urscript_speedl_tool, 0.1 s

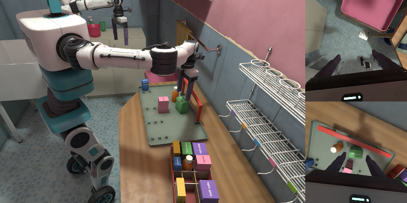R 177 565 803, 0 100 0, 39 0 -92, 81. L -220 461 1313, 0 100 0, 65 0 -76, 128. Base. Camera 687, 1 61 79, 100 -2 0

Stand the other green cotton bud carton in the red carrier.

speedl(in_tool([-0.007, -0.010, 0.031, 0.00, 0.00, 0.00]), a=5) # right
rq_move(94) # right
speedl(in_tool([0.000, 0.000, 0.000, 0.00, 0.00, 0.00]), a=5) # left
rq_move(0) # left
set_base([0.000, 0.000, 0.00])
